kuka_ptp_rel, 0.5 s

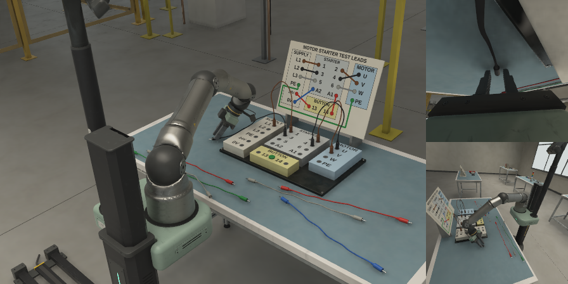R joints -28 71 -15 54 45 82 42, 577 338 862, -47 37 -80, -63 -78 0, 26. Torso joints 565. Base. Camera -710 -1002 1888, 60 63 -49, 70 -71 -7

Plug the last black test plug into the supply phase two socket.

PTP_REL {A1 0.05, A2 0.46, A3 0.08, A4 -0.23, A5 0.03, A6 -0.23, A7 -0.09}
